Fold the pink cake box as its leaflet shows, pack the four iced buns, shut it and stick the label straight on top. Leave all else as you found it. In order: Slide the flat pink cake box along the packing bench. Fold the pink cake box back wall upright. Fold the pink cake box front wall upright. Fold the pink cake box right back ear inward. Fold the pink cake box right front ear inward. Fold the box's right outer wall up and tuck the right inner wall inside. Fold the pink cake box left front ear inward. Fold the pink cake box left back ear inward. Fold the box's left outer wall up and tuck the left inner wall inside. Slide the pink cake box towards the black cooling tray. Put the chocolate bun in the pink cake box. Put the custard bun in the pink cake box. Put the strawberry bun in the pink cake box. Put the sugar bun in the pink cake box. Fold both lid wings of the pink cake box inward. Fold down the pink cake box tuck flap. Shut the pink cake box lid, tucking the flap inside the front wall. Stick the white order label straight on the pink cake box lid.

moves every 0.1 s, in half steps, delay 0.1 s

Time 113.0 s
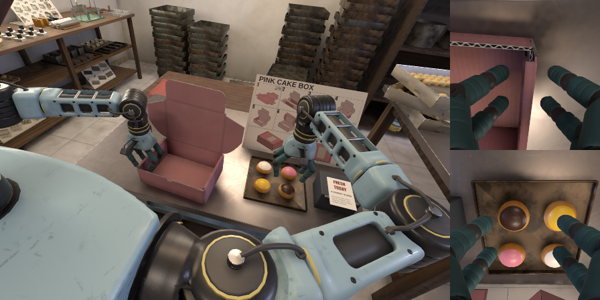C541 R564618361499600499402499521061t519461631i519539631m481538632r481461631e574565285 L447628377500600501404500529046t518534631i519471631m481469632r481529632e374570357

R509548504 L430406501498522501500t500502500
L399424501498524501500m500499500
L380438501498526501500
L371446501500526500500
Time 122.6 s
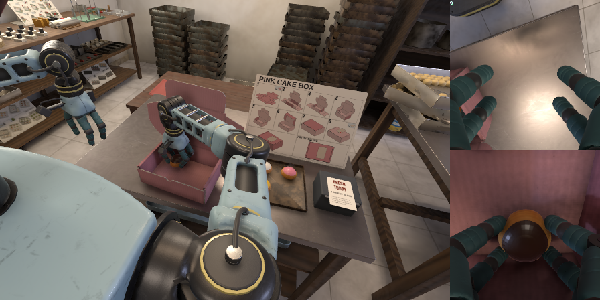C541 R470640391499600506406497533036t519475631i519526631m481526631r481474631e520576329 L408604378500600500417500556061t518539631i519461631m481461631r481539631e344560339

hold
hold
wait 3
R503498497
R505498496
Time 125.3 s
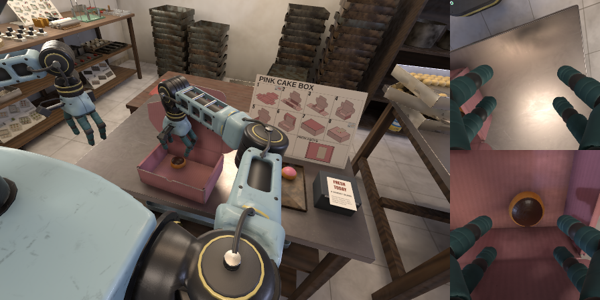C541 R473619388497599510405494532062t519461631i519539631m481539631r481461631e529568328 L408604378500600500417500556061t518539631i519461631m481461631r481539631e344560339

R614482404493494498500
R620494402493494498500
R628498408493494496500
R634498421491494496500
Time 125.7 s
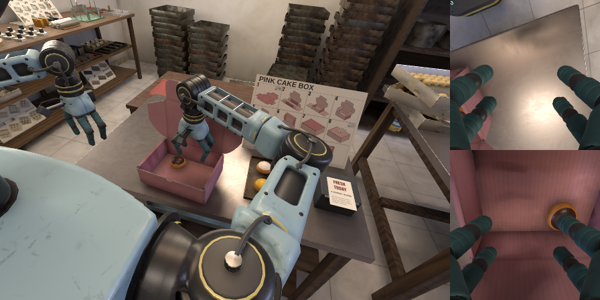C541 R489615376497600509405494529062t519461631i519539631m481539631r481461631e548567319 L408604378500600500417500556061t518539631i519461631m481461631r481539631e344560339

R643498441491494496500
R649500462491494496500
R653500482491494496500
R655500498493494496500
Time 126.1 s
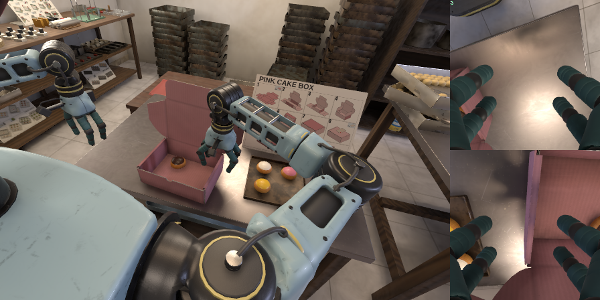C541 R510614366498600506404497526062t519461631i519539631m481539631r481461631e562567306 L408604378500600500417500556061t518539631i519461631m481461631r481539631e344560339

R655502511493494498500
R652510516493494498500
R631532515495494497500
R596564510
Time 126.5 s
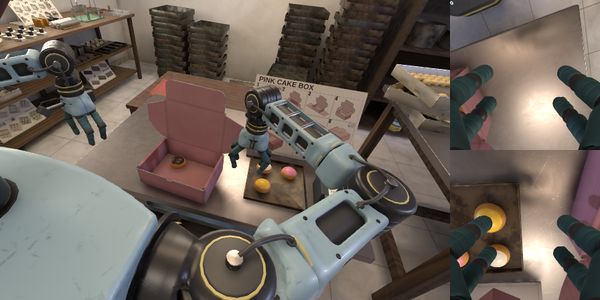C541 R533615367499600501403498523062t519461631i519539631m481539631r481461631e568566297 L408604378500600500417500556061t518539631i519461631m481461631r481539631e344560339

R557572505
R529556500
R512530499
hold
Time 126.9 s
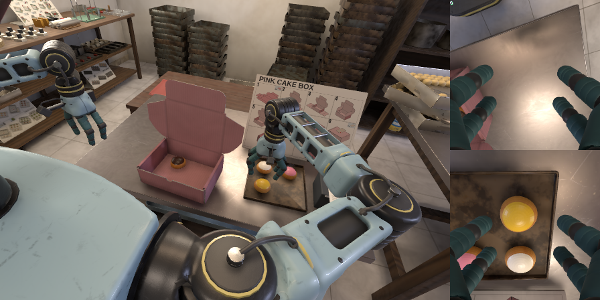C541 R546624368499600500402499521062t519461631i519539631m481539631r481461631e569569295 L409604378500600500417500556061t518539631i519461631m481461631r481539631e344560339

hold
hold
hold
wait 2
R498498499
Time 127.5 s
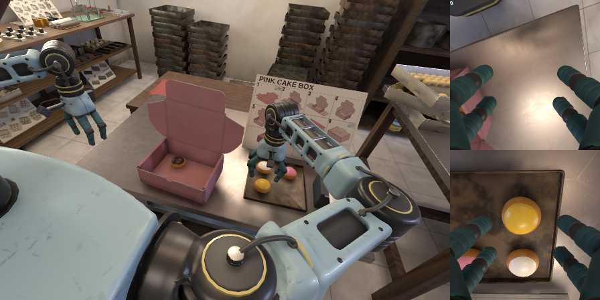C541 R546625368500600500402500521062t519461631i519539631m481539631r481461631e569569294 L408604378500600500417500556061t518539631i519461631m481461631r481539631e344560339

hold
hold
R504524499
R508550500
R508566500
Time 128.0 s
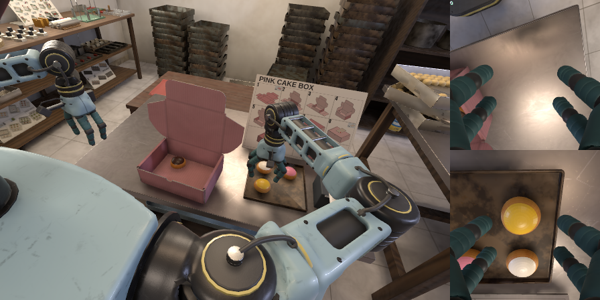C541 R546627368500600500402500521062t519461631i519539631m481539631r481461631e569569295 L408604378500600500417500556061t518539631i519461631m481461631r481539631e344560339

R506566500e495516504
R504560499
R501552498
R499538498
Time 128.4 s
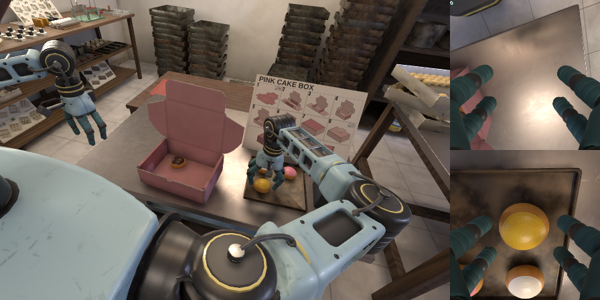C541 R547638369500600500402500521062t519461631i519539631m481539631r481461631e568573295 L409604378500600500417500556061t518539631i519461631m481461631r481539631e344560339

hold
hold
hold
hold
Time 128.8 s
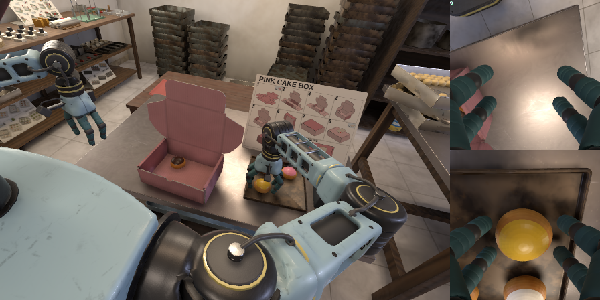C541 R547641369500600500402500521062t519461631i519539631m481539631r481461631e568574295 L408604378500600500417500556061t518539631i519461631m481461631r481539631e344560339

hold
Rt500512500i500489500m500489500r500512500
Rt500502500i500498500m500498500r500502500
Rt500503500i500496500m500496500r500503500
Rt500505500i500495500m500495500r500505500
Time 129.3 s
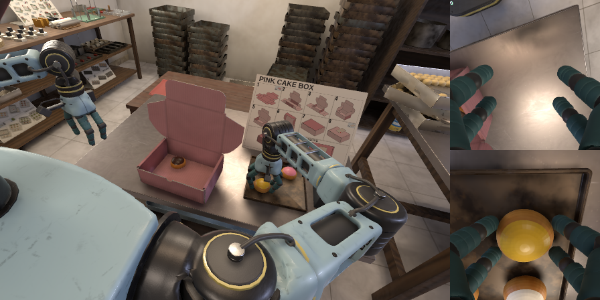C541 R547641369500600500402500521052t519466631i519534631m481534631r481466631e568574295 L408604378500600500417500556061t518539631i519461631m481461631r481539631e344560339

Rt500505500i500495500m500495500r500505500
Rt500505500i500495500m500495500r500505500
Rt500501500i500498500m500498500
Rt500501500i500498500m500498500
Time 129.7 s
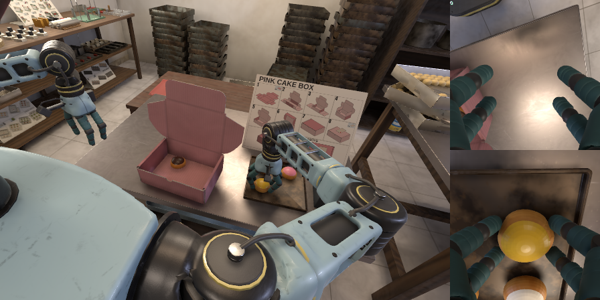C541 R547641369500600500402500521043t519471631i519530631m481529631r481470631e568574295 L408604378500600500417500556061t518539631i519461631m481461631r481539631e344560339

Rt500502500i500498500r500502500
hold
Ri500498500m500498500
Rt500502500i500498500
Rm500498500r500502500
Ri500498500
Rm500498500
hold
R499492498t500502500i500498500
R499482496
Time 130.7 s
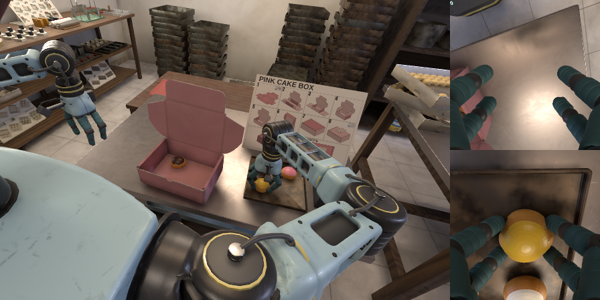C541 R547641369500600500402500521038t519473631i519527631m481527631r481473632e568574295 L408604378500600500417500556061t518539631i519461631m481461631r481539631e344560339

R499468496
R499452498m500498500r500502500
R499438498
R499430498i500498500
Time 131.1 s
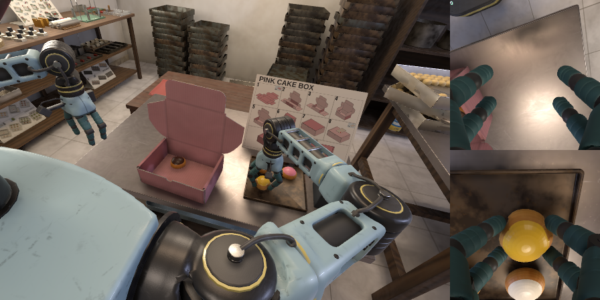C541 R547635368500600500402500521036t519474631i519527631m481526631r481474632e569572295 L408604378500600500417500556061t518539631i519461631m481461631r481539631e344560339

R499436498
Rr500501499
R499478498t500502499i500498499
hold
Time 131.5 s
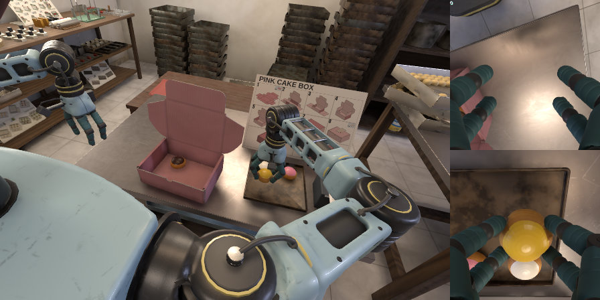C541 R547627368500600500402500521035t519475631i519526631m481526631r481475631e569569294 L408604378500600500417500556061t518539631i519461631m481461631r481539631e344560339

R499496498t500501500r500501500
hold
hold
Rt500499500i500502500m500501500r500499500
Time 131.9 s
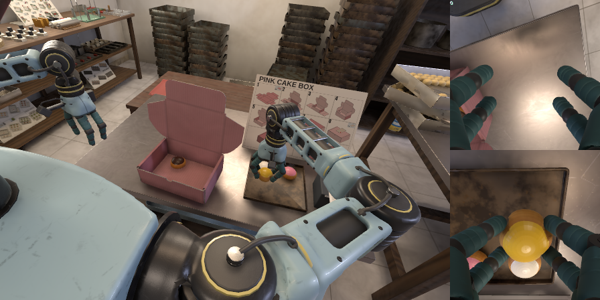C541 R547627368500600500402500521035t519474631i519526631m481526631r481475631e569569294 L408604378500600500417500556061t518539631i519461631m481461631r481539631e344560339

hold
Rt500499500i500501500
Rr500499500
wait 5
R487464499
R471436500500502500500
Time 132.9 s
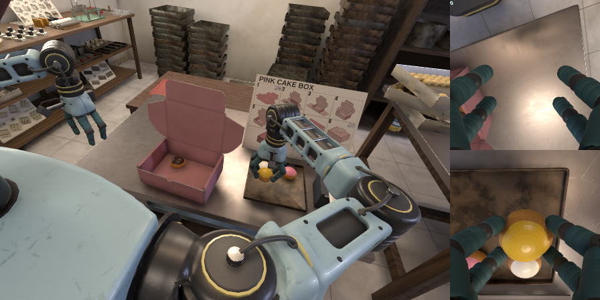C541 R547627368500600500402500521038t519473631i519527631m481527631r481473631e569569294 L408604378500600500417500556061t518539631i519461631m481461631r481539631e344560339

R435430499
R401448501500504500500
R376470502501506502500
R364484503501506502500
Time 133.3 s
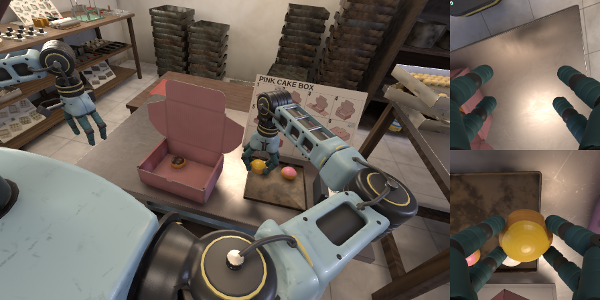C541 R537618369500600500403500523038t519473631i519527631m481527631r481473631e568567297 L409604378500600500417500556061t518539631i519461631m481461631r481539631e344560339

R357490503501506502500
R357492503499506502500e449498564
R357494503499506502500
R357494503501506504500
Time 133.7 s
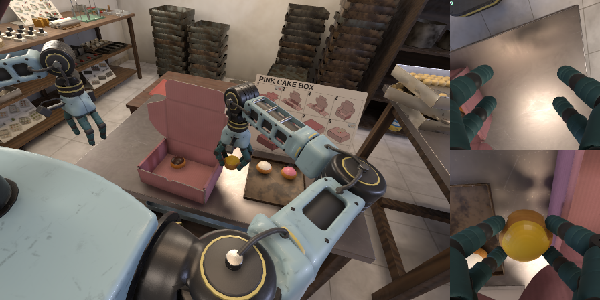C541 R516616370500600500403499526038t519473631i519527631m481527631r481473631e562567306 L408604378500600500417500556061t518539631i519461631m481461631r481539631e344560339

R355494501501506504500
R355494501
R357494503501506502500
R357496503501506502500
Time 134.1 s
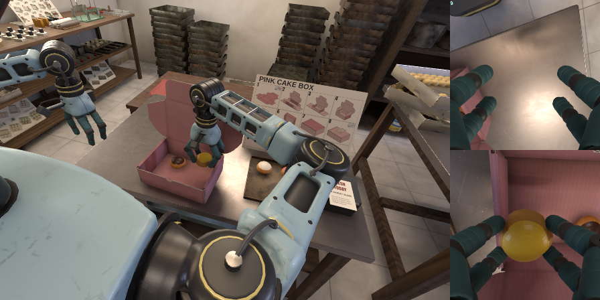C541 R491615371498600500404498529038t519473631i519527631m481527631r481473631e548567319 L408604378500600500417500556061t518539631i519461631m481461631r481539631e344560339

R359500502501506504500
R363510501501506504500
R390536502
R423562501
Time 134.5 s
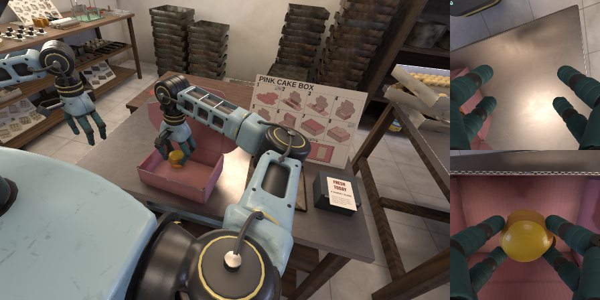C541 R472616371498600500405498532038t519473631i519527631m481527631r481473631e537568325 L408604378500600500417500556061t518539631i519461631m481461631r481539631e344560339

R456586500
R479596500
R494590500
R499578498
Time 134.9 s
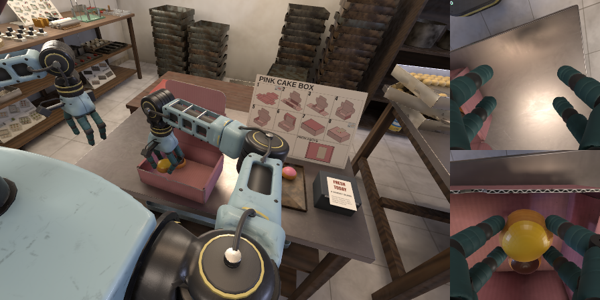C541 R464628372497600500406497533038t519473631i519527631m481527631r481473631e529572327 L408604378500600500417500556061t518539631i519461631m481461631r481539631e344560339

R501564498
R501556498
R501538498
hold
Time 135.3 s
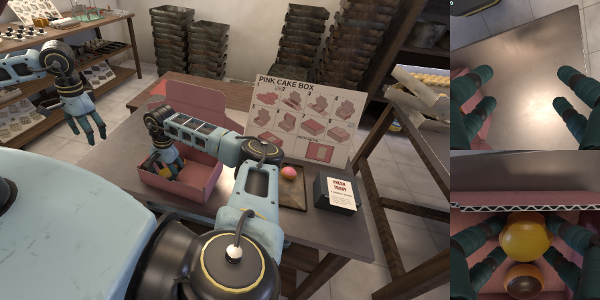C541 R464638372497600500406497533038t519473631i519527631m481527631r481473631e528577326 L408604378500600500417500556061t518539631i519461631m481461631r481539631e344560339

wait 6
R503500497
hold
hold
hold
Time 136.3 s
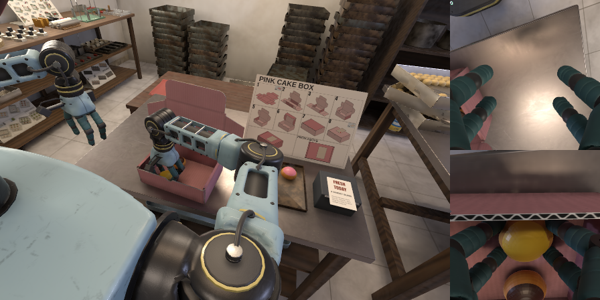C541 R464640372497600501406497533038t519473631i519527631m481527631r481473631e528578326 L408604378500600500417500556061t518539631i519461631m481461631r481539631e344560339

R501498498t500494500i500506500m500506500r500495500
Rt500485500i500514500m500512500r500488500
Rt500487500i500512500
Rt500494500i500507500
Ri500502500
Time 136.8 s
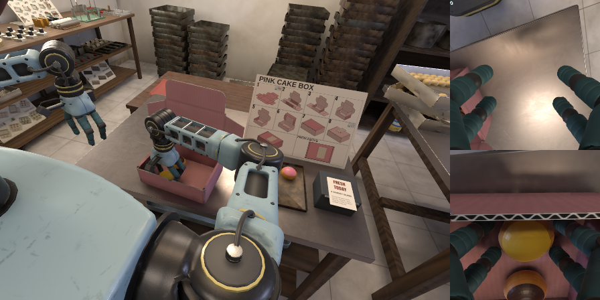C541 R464640372497600501406497533060t519461631i519537631m481536631r481464631e528578326 L408604378500600500417500556061t518539631i519461631m481461631r481539631e344560339

hold
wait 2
R501492498
R503458497501500502500
R505420496503500503500
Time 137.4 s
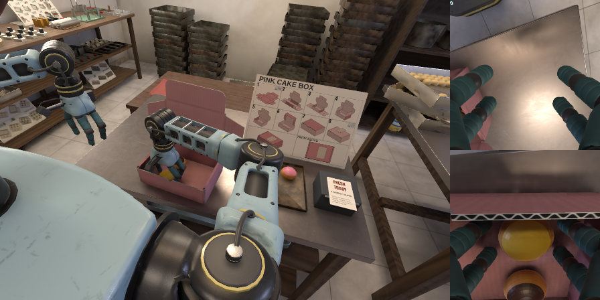C541 R464640372497600501406497533062t519461631i519539631m481538631r481461631e528578326 L408604378500600500417500556061t518539631i519461631m481461631r481539631e344560339

R507388496
R513376494501500504500
R539388485501498504500
R570408476
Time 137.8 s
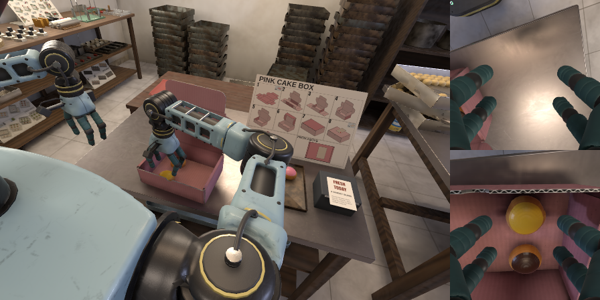C541 R466622371495600502406494533062t519461631i519539631m481538631r481461631e532571326 L408604378500600500417500556061t518539631i519461631m481461631r481539631e344560339

R603440467500496500500
R626468460
R638486459497496497500
R643496462497496497500
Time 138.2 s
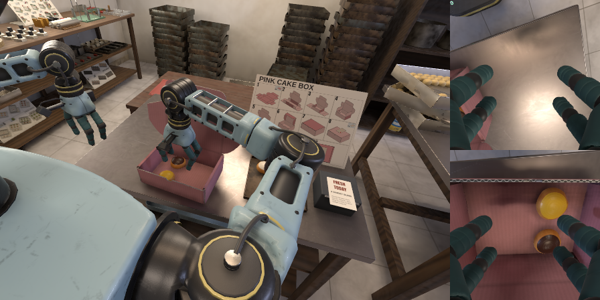C541 R480615367494600503405493531062t519461631i519539631m481538631r481461631e543569322 L408604378500600500417500556061t518539631i519461631m481461631r481539631e344560339

R646498472497494497500
R648500479
R648500494497496497500
R649500504499496496500
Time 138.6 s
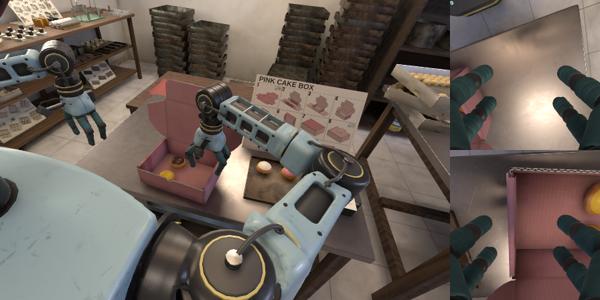C541 R502615363495600502404495529062t519461631i519539631m481538631r481461631e558568310 L408604378500600500417500556061t518539631i519461631m481461631r481539631e344560339

R648500517499496496500
R646498525499496496500
R644498532499496496500
R642498539499496496500
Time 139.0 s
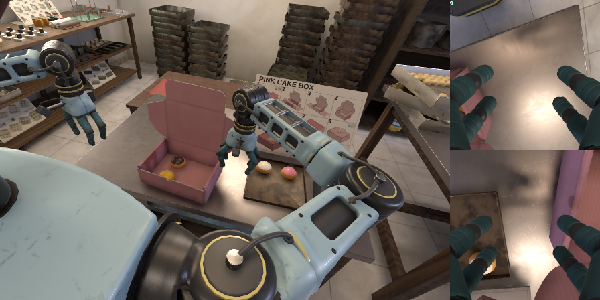C541 R524615366496600501404496527062t519461631i519539631m481538631r481461631e566567301 L408604378500600500417500556061t518539631i519461631m481461631r481539631e344560339

R641498544501496496500
R640498548501496496500
R639498550500496494500
R637500553500494494500
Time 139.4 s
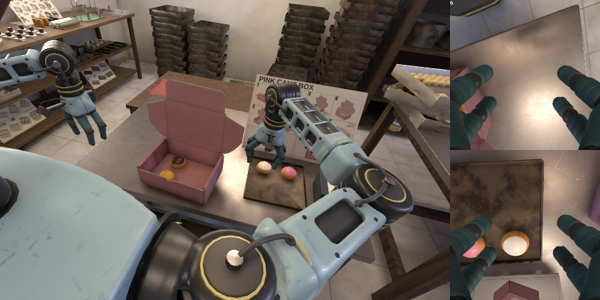C541 R546614373497600500403497525062t519461631i519539631m481538631r481461631e567566299 L408604378500600500417500556061t518539631i519461631m481461631r481539631e344560339

R635508553
R626518550501496496500
R598548537
R562572522501498496500
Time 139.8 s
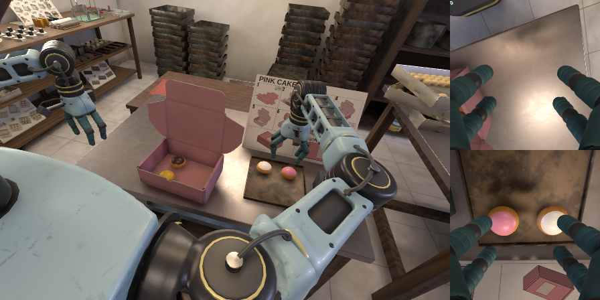C541 R566616382498600499403498522062t519461631i519539631m481538631r481461631e563565304 L409604378500600500417500556061t518539631i519461631m481461631r481539631e344560339

R532566510
hold
hold
R500506500
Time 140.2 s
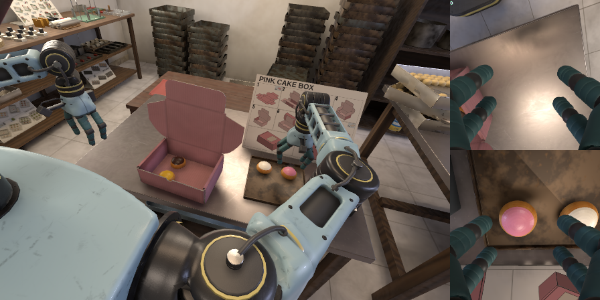C541 R572625384499600499402500521062t519461631i519539631m481538631r481461631e560568308 L409604378500600500417500556061t518539631i519461631m481461631r481539631e344560339

R499502498
hold
hold
hold
R498498499
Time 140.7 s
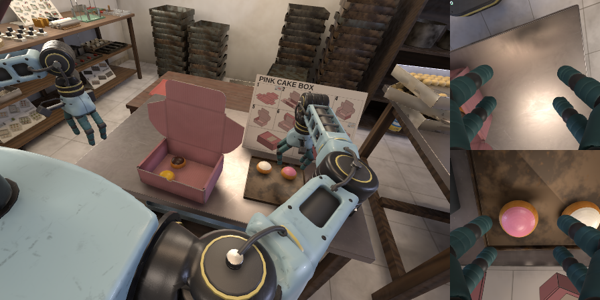C541 R572625384500600500402500521062t519461631i519539631m481538631r481461631e560568308 L409604378500600500417500556061t518539631i519461631m481461631r481539631e344560339

hold
hold
R497498497
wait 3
R504524501
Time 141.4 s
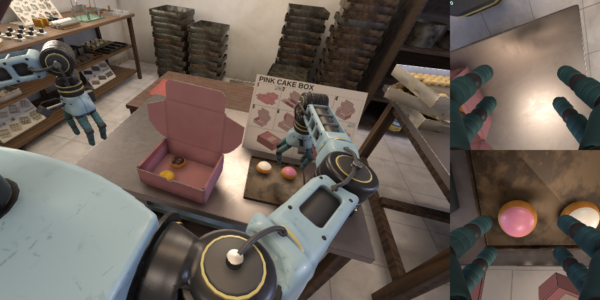C541 R572625384500600500402500521062t519461631i519539631m481538631r481461631e560568308 L408604378500600500417500556061t518539631i519461631m481461631r481539631e344560339

R510548506
R510564506
R507566504
R502560501
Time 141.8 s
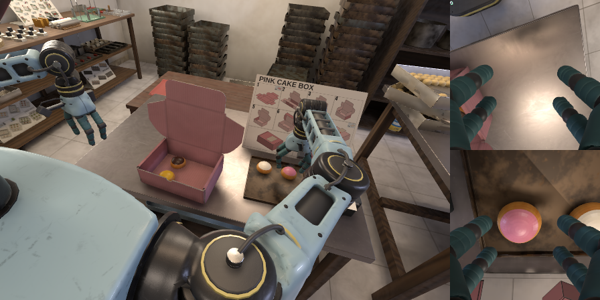C541 R573632385500600499402500521062t519461631i519539631m481538631r481461631e558570310 L408604378500600500417500556061t518539631i519461631m481461631r481539631e344560339

R501552498
R499538498
hold
hold
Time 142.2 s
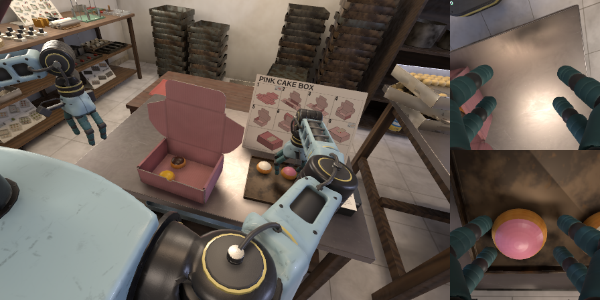C541 R573640385500600499402500521062t519461631i519539631m481538631r481461631e555574311 L408604378500600500417500556061t518539631i519461631m481461631r481539631e344560339

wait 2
R499498496
Rt500506500i500494500m500494500r500506500
Rt500512500i500489500m500489500r500511500
Rt500501500i500498500m500498500r500502500
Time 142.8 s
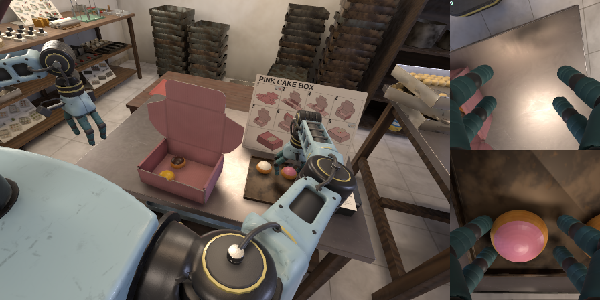C541 R573641385500600500402500521060t519462631i519538631m481538631r481462631e555574311 L408604378500600500417500556061t518539631i519461631m481461631r481539631e344560339

Rt500501500i500497500m500497500r500503500
Rt500502500i500498500m500498500r500502500
hold
hold
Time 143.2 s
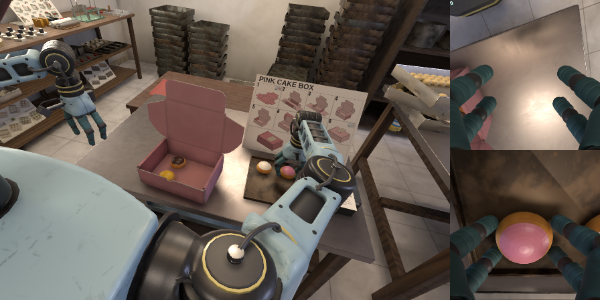C541 R573641385500600500402500521049t519467632i519532631m481532631r481468631e555574311 L408604378500600500417500556061t518539631i519461631m481461631r481539631e344560339

Rt500502499i500498499m500497499r500502499
Rt500502499i500498499r500503499
Ri500498500
hold
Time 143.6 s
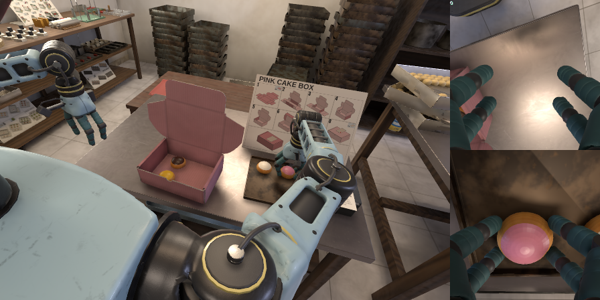C541 R573641385500600500402500521042t519471631i519530631m481529631r481471631e555574311 L408604378500600500417500556061t518539631i519461631m481461631r481539631e344560339

Rr500501500
Rm500499500
Ri500499500
hold
Rt500501500
R499496496
R499488496m500499500
R499476496i500499500r500501500
R499458496
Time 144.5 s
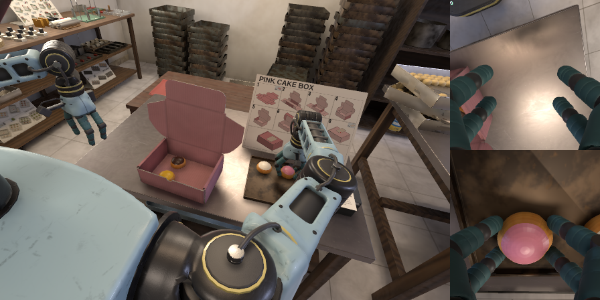C541 R573640385500600500402500521041t519472631i519529631m481528631r481471631e556574311 L408604378500600500417500556061t518539631i519461631m481461631r481539631e344560339

R499444496
R499432496m500499500
R498430499i500499500
R499446496
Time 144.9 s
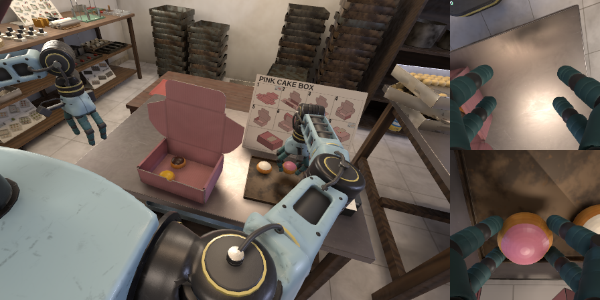C541 R573633385500600500402500522041t519472631i519529631m481528631r481472631e557571310 L409604378500600500417500556061t518539631i519461631m481461631r481539631e344560339

Rt500501500
R499486496500500500500m500499500
Rr500501500
Ri500499500
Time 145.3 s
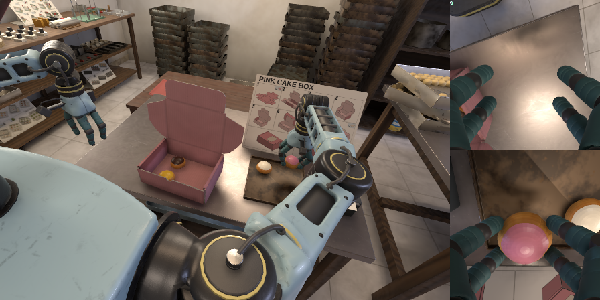C541 R573627385500600500402500522040t519472631i519528631m481528631r481472631e558569309 L408604378500600500417500556061t518539631i519461631m481461631r481539631e344560339

hold
R497492497m500499500r500501500
R486464494
R469436486
R436432472502502499500t500501500
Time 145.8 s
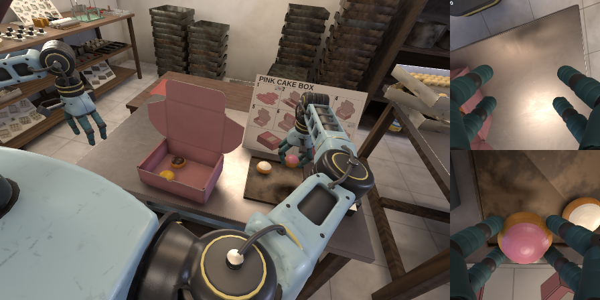C541 R573624385500600500402500522039t519472631i519528631m481527631r481472631e559568309 L409604378500600500417500556061t518539631i519461631m481461631r481539631e344560339

R405450456502504499500m500499500e538486456
R379470445501506498500r500501500e535494455
R367486440i500499500e526498466
R360492439500506500500
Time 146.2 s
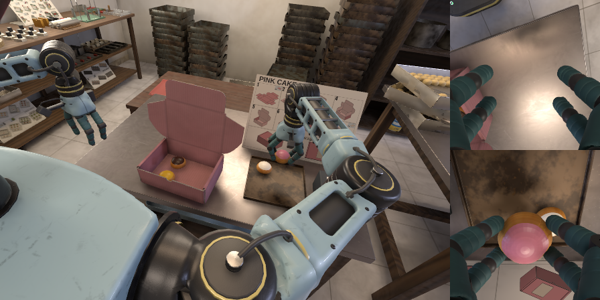C541 R559617379502600502403502523039t519473631i519528631m481527631r481472631e564566303 L408604378500600500417500556061t518539631i519461631m481461631r481539631e344560339

R359494442500506500500
R355496451500506500500m500498500r500501500
R353496464500506500500
R352496483500506500500
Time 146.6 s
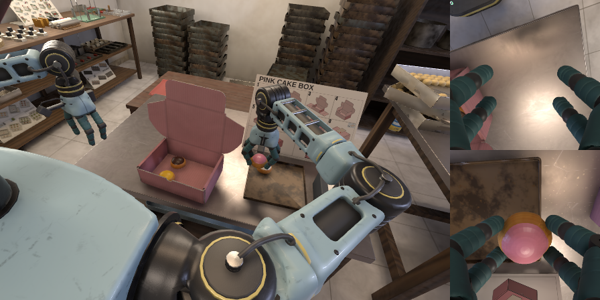C541 R535616371504600503404503527038t519473631i519527631m481527631r481473631e566566300 L408604378500600500417500556061t518539631i519461631m481461631r481539631e344560339

R351496502500506500500t500501500i500499500
R353494523500506500500
R356494536500506500500
R359496546502506499500
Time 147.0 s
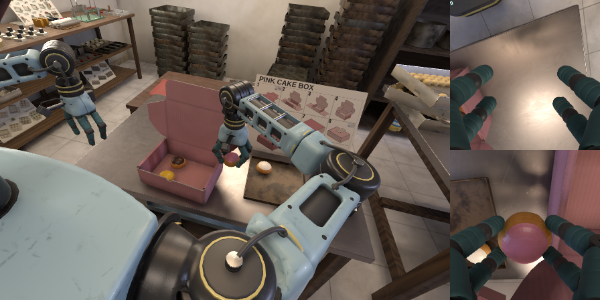C541 R515615373504600503405503530038t519473631i519527631m481526631r481473631e560567308 L408604378500600500417500556061t518539631i519461631m481461631r481539631e344560339

R364504549502506499500
R388530544
R417558536
R451584526504502499500
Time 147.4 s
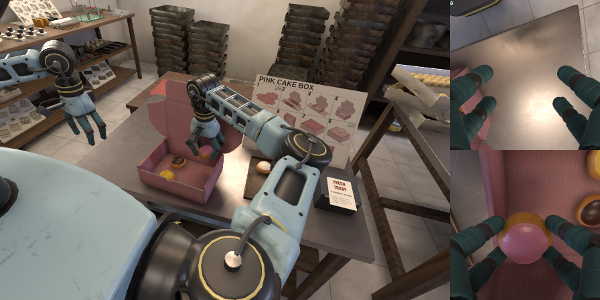C541 R495617380505600502406504533038t519473631i519527631m481526631r481473631e545567320 L408604378500600500417500556061t518539631i519461631m481461631r481539631e344560339

R476598517
R492594508
R499582504502500501500
R502570499
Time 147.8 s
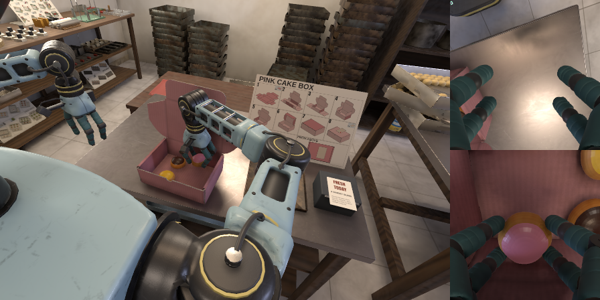C541 R491631383506600503406505533038t519473631i519527631m481526631r481473631e538573323 L408604378500600500417500556061t518539631i519461631m481461631r481539631e344560339

R504560499
R501540498
R501522498
R501508498
